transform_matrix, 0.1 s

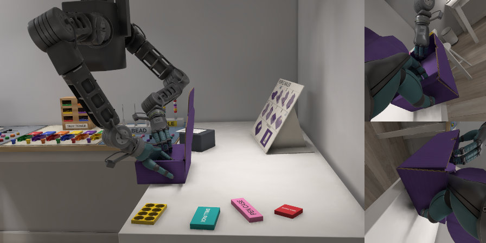R 339 -429 27, 75 -10 -65, 4 99 -11, 4, tips 12 37 123, 21 56 124, 5 56 124, -12 56 121. L 276 -215 50, 22 -19 -96, -25 94 -24, 47, tips 15 -15 125, 21 -76 125, 4 -78 125, -13 -78 122. Base. Camera 566 -1689 422, -14 98 -17, 99 13 -5
right matrix: -0.657 0.038 0.753 0.339 -0.061 0.993 -0.103 -0.429 -0.752 -0.114 -0.650 0.027; gripper: 0.004; thumb: 0.012 0.037 0.123; index: 0.021 0.056 0.124; middle: 0.005 0.056 0.124; ring: -0.012 0.056 0.121
left matrix: -0.942 -0.252 0.221 0.276 -0.294 0.937 -0.188 -0.215 -0.159 -0.243 -0.957 0.050; gripper: 0.047; thumb: 0.015 -0.015 0.125; index: 0.021 -0.076 0.125; middle: 0.004 -0.078 0.125; ring: -0.013 -0.078 0.122
base: 0.000 0.000 0.000

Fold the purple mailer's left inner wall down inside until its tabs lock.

right matrix: -0.648 0.039 0.760 0.337 -0.062 0.993 -0.103 -0.429 -0.759 -0.114 -0.641 0.016; gripper: 0.000; thumb: 0.020 0.067 0.109; index: 0.020 0.042 0.118; middle: 0.005 0.050 0.121; ring: -0.012 0.053 0.120
left matrix: -0.966 -0.176 0.190 0.280 -0.196 0.976 -0.091 -0.215 -0.169 -0.125 -0.978 0.038; gripper: 0.045; thumb: 0.016 -0.016 0.125; middle: 0.003 -0.077 0.125
